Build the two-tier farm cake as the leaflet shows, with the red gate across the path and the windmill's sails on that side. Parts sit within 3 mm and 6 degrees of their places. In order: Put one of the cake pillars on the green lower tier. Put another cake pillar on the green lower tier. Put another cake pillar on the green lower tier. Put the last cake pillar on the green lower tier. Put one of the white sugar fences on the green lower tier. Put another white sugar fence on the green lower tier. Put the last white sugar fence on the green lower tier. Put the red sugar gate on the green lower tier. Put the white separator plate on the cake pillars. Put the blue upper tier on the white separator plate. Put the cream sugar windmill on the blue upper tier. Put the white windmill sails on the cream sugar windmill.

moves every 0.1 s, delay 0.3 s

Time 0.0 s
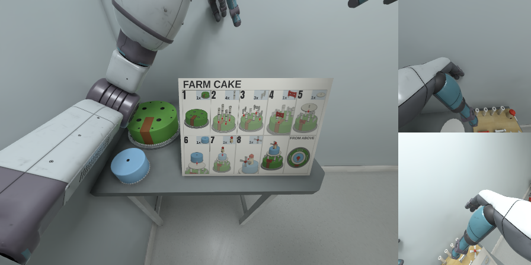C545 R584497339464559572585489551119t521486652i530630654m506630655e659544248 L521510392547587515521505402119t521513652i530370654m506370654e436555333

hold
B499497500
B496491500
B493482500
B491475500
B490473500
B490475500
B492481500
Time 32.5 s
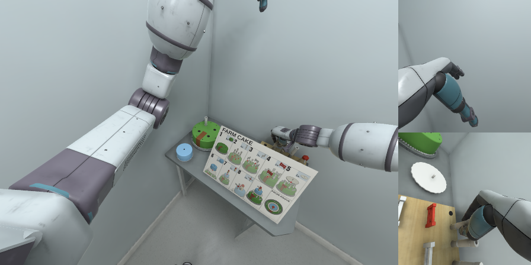C545 R618656381530594517467494594003t521540653i524572655m509554587e660547262 L550492396559574531468557424119t522514652i530370654m506370654e455568344

R499481500
R495478501500499500500m500500497
R488477502500498500500m500501497
R475478506500496500500
R463480509499494500500
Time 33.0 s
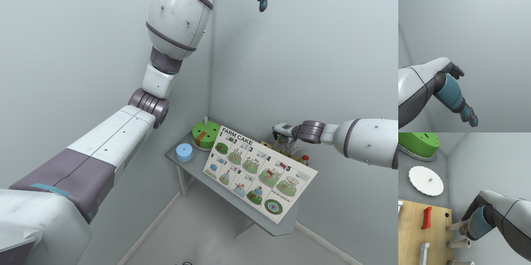C545 R617648381530594517466494594002t521541653i525572655m509554581e661543260 L550492396559574531468557424119t522514652i530370654m506370654e455568344

R454483511499494500500
R450486511500494500500
R448488511500494500500e486493529
R448488511500493500500e483492531
R449489512500494500500e482493531
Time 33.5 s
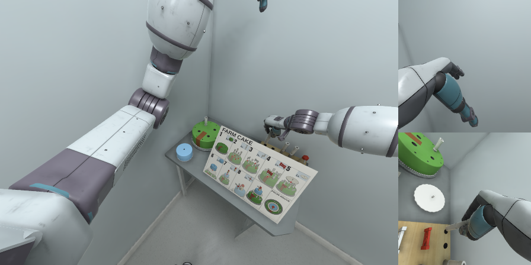C545 R598638386528594520458494590003t521541653i525572655m509555579e657540268 L550492396559574531468557424119t522514652i530370654m506370654e455568344

R449489512500494501500e480495530
R448493511500494501500e478496531
R448493511500494500500
R448493511500494500500
R448494511500494500500
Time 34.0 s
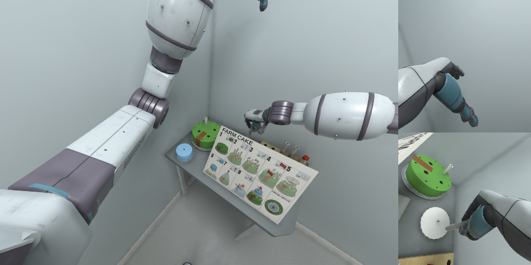C545 R570632391526594523448494585003t521541653i525572655m509555579e647536284 L550492396559574531468557424119t522514652i530370654m506370654e455567344

R448494512501494500500
R448495511501494500500e470497530
R448496511500494501500
R448495512500494501500t504517495m500501500
R447497511500494500500
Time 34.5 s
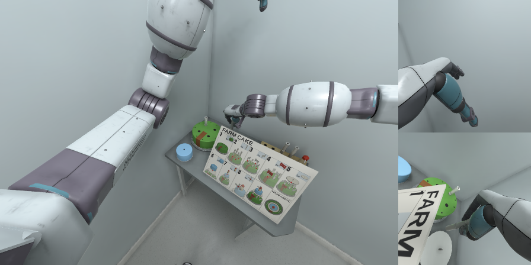C545 R542629397524594526439494579003t521541653i525572655m509555579e632535301 L550492396559574531468557424119t522514652i530370654m506370654e455567344

R448499511500494500500
R449501511500493500500
R452502511501493501500e464500522
R458504509501494501500e468502518
R467506507501495500500
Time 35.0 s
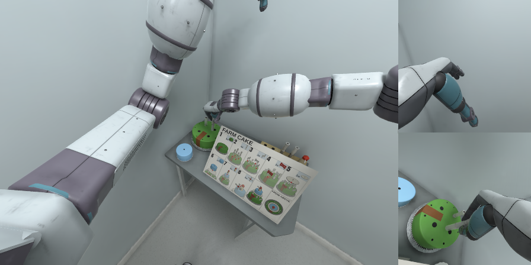C545 R514628403520594527430495571003t522540653i525572655m509556579e613534315 L550492396559574531468557424119t522514652i530370654m506370654e455567344

R478510505500496500500
R487511503
R495508502500499501500
R498504500
hold
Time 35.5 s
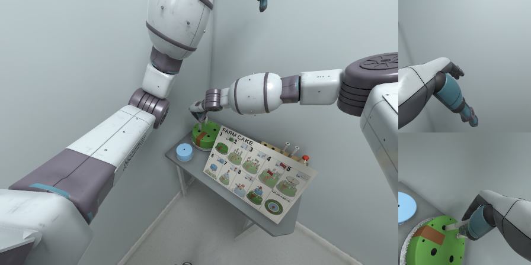C545 R499632407518594529425494566003t522540653i525572655m509556579e601536323 L550492396559574531468557424119t522514652i530370654m506370654e456568344

hold
hold
hold
R500502500500500498500
R500504500499500497500
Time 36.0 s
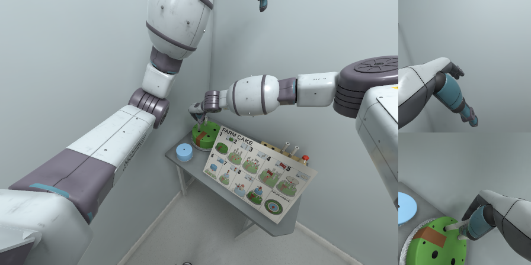C545 R498633407517594529424494565003t522540653i525572655m509556579e601538323 L550492396559574531468557424119t522514652i530370654m506370654e455568344

R499504500
R500503501
R500504500
R501504500
R501505500
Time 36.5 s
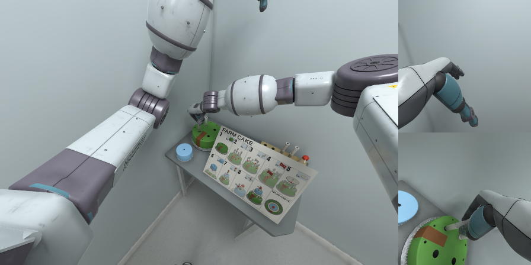C545 R498635407520594528424496565003t522540653i525572655m509556579e599537323 L550492396559574531468557424119t522514652i530370654m506370654e456568344

R500505500t504518494i502485495
R499506500
R499505500
hold
hold
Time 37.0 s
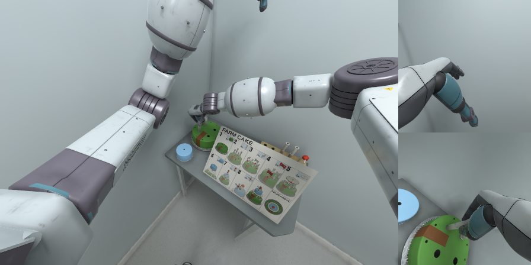C545 R498637407520594528424496565003t522541653i524573655m509556579e598539324 L550492396559574531468557424119t522514652i530370654m506370654e455568344

hold
hold
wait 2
R501506500
R501511500
R501516499
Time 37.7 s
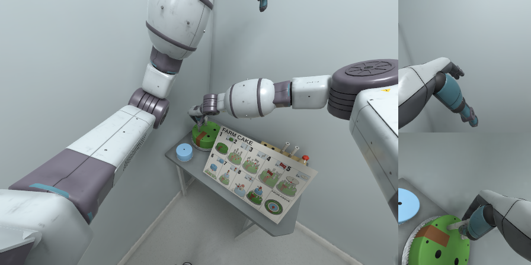C545 R498638407520594528424496565003t523541653i524573655m509556579e598540324 L550492396559574531468557424119t522514652i530370654m506370654e455568344

R500516500t502512496i502487496
R500515500t501504499i501496499
R500511500t500499500i500501500
R500505500
hold
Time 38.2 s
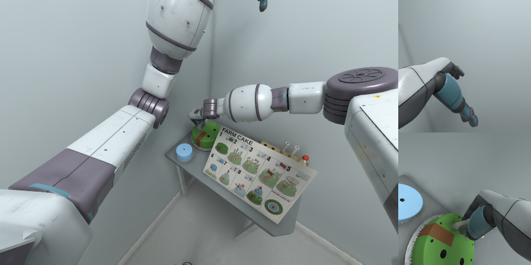C545 R498646407520594528424496565004t523540653i524573655m509556579e598545324 L550492396559574531468557424119t522514652i530370654m506370654e455568344

Rt500499500i500501500
Rt500497500i499503500
Rt500493500i499508499m500498503
Rt499493500i499508499m500499504
Rt499496500i499505500m500499509
R500497500t499500500m500499509
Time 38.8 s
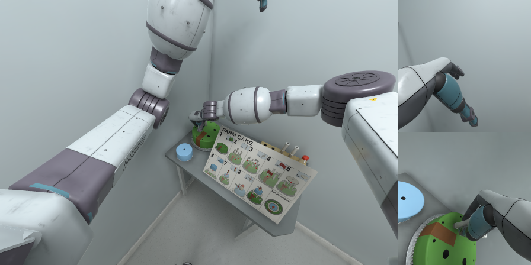C545 R498647407520594528424496565009t523537653i524577655m509556579e598546324 L550492396559574531468557424119t522514652i530370654m506370654e455568344

R501488499m500500504
R505477498m499500503
R511469497m499500503
R520466494500501501500m500500503
R531468490500503501500m500501503
